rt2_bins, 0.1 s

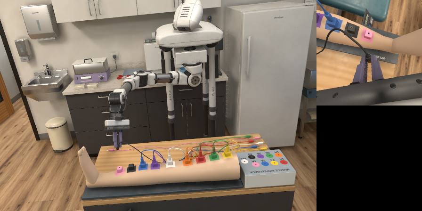R 822 -433 1041, 49 -5 -87, 41 -87 27, 11. Base. Camera 1872 -174 1712, -91 -4 -42, 0 100 -9

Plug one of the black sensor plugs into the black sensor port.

0 135 138 134 142 115 115 255 128 128 128
